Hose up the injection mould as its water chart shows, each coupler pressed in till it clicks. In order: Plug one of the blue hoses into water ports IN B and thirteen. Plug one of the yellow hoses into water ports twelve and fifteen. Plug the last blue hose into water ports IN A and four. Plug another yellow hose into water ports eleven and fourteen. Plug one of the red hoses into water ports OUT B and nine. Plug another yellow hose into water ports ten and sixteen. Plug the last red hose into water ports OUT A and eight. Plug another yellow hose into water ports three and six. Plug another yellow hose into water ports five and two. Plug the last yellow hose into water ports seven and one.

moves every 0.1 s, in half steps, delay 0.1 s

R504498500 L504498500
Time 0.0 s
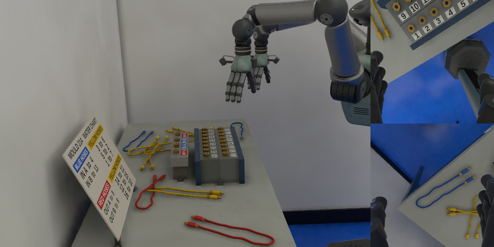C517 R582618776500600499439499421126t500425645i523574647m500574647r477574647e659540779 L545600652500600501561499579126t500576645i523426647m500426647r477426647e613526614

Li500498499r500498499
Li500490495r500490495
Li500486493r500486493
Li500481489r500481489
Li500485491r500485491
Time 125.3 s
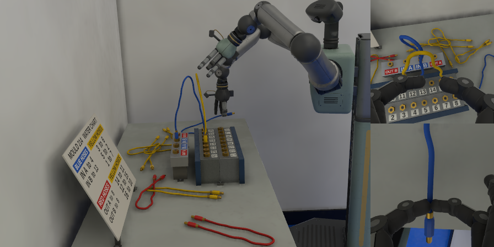C517 R537665807500600500485500599000t500489630i523577645m500506631r477587641e596561840 L515583698433573516526503596017t500518629i523399631m500484631r477398629e595556625

R517514583500478500500t500517487m500476480e524520553 L527534587491502476500e479430577
R517510567500482500500t500518486m500474478e520514539 L530538595491502474500e477428587
R514506547500486500500t500519485m500473476 L532538597491500474500e476432599
R507502524t500518486i500499501m500474479 L530540595491500472500e476444605
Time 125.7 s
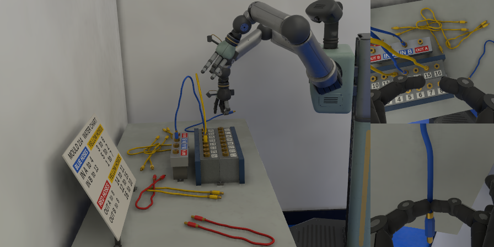C517 R540668823500600500470500595000t500489630i523578645m500505631r477584643e602564852 L520591717447584511527504596017t500518629i523399631m500484631r477397629e590542640

Rt500515489i500497501m500479484r500503498 L530542595491502472500e470458609
Rt500511492i500495502m500484489r500502499 L530546593491502472500e464474608
Rt500510493i500498501m500485490r500503498 L530550593491502472500e472478611
Ri500501500 L527558587491502474500e472492607
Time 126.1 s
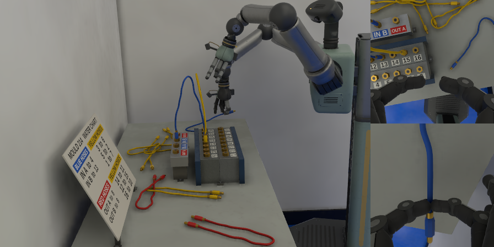C517 R540669825500600500468500595000t500489630i523575646m500506631r477584643e603564853 L526602738466594505528505596017t500518629i523399631m500484631r477397629e584533664

Rr500503498 L525566581493500476500e462510600
Ri500502499 L523578571493500476500
Rr500504497 L522588561493502476500
L520598549493502478500
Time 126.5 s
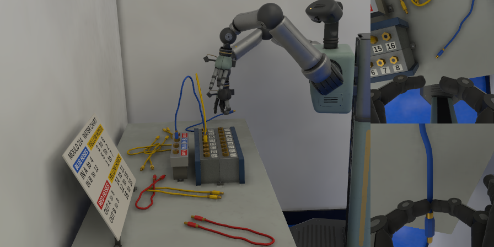C517 R541669825500600500469500595000t500489630i523577646m500506631r477585643e603564853 L531618755484599499530506595017t500518629i523399631m500484631r477397629e577533685

L518604539495500482500
L515610531495500484500
L513608524495500484500
L513602520495500484500
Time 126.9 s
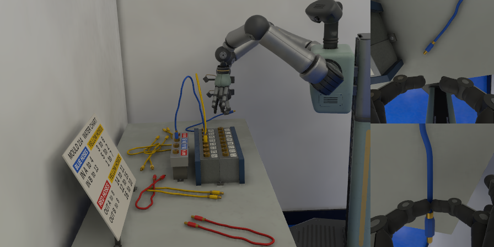C517 R541669825500600500469500595000t500489630i523577645m500506631r477583643e603564853 L535641764498600494531506595017t500518629i523399631m500484631r477397629e566545699

L511590518498500488500
L509568514498500492500
L506546508498500494500
L504522502
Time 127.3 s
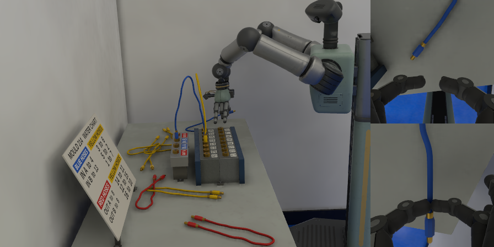C517 R540669825500600500469500595000t500489630i523577645m500506631r477583643e603564853 L537659767507599491532506595017t500518629i523399631m500484631r477397629e560557707

hold
L502498498
hold
hold
hold
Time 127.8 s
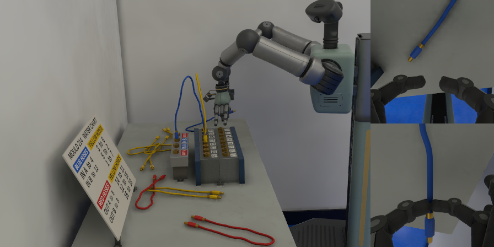C517 R541669825500600500469500595000t500489630i523577645m500506631r477583643e603564853 L537661768508599491532506595017t500518629i523399631m500484631r477397629e559559709

R500498498 L500498498
R500498496 L500498496
hold
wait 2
R502514498504500498500
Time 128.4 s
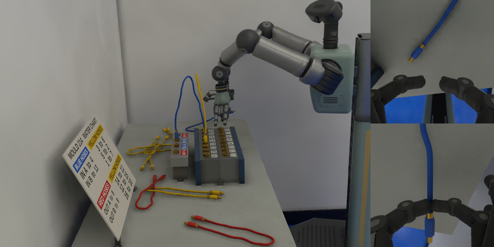C517 R540669825500600500469500595000t500489630i523577645m500506631r477583643e603564853 L537661767508599491532506595017t500518629i523399631m500484631r477397629e559559708

R502532498506500494500
R502542498508500494500
R502540500508500494500 L500500498
R502536500508500494500m500485490
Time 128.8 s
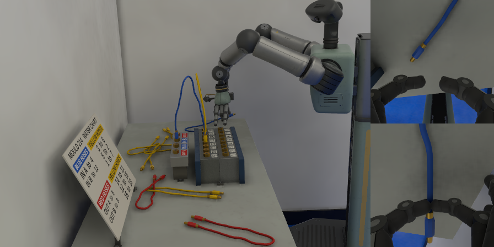C517 R540675825503600503469498595000t500489630i523577645m500506631r477583643e599567850 L537661767508599491532506595017t500518629i523399631m500484631r477397629e559559708

R502530498506500496500i500501500r500507495
R502518498t500506495i500505498m500491493
Rt500499497i500510495m500502497r500514490
Rt500493499i500519488m500510499r500519486
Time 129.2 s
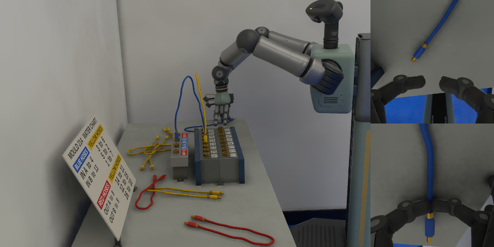C517 R540680824505599508469494595000t500489630i523581644m500506631r477584643e595571846 L537661767508599491532506595017t500518629i523399631m500484631r477397629e559559709

Rt500493500i500517488m500510500
Rt500493500i500513490m500509500
Rt500497500i500507494m500504500r500504496
Ri500503497m500501500r500503497
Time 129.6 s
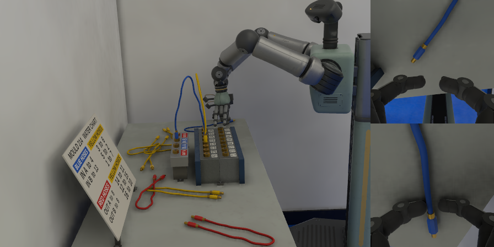C517 R540682825506600508469495595015t500483629i523600631m500516630r477600631e595571846 L536662768508599491532506595017t500518629i523399631m500484631r477397629e559559709

hold
Ri500501499r500503498
R502494500i500504496
R502470500i500504496r500502498
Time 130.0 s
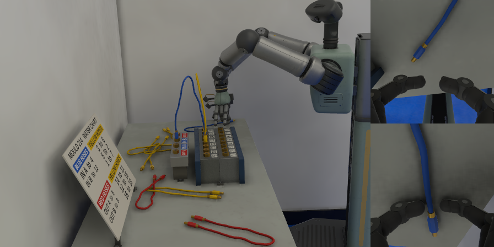C517 R540681825506600507469495595018t500481629i523600632m500517630r477601631e595571846 L537661767508599491532506595017t500518629i523399631m500484631r477397629e559559708

R502444498
R502428498
R502426500
R502434500
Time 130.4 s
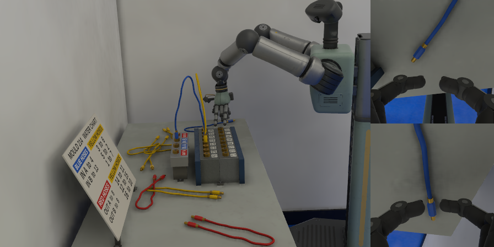C517 R540672825506600507468495595018t500481629i523600631m500517630r477602629e597566846 L537661767508599491532506595017t500518629i523399631m500484631r477397629e559559708

R502448498
R502470498
hold
hold
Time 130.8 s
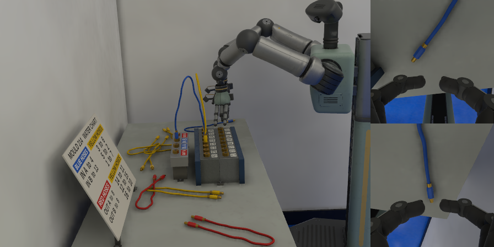C517 R540660825506600507468495595018t500481629i523600632m500517630r477602629e600560846 L537661767508599491532506595017t500518629i523399631m500484631r477397629e559559709

R504524500502498498500
R506548498502496498500
R506560496500496498500
R506562496500496498500
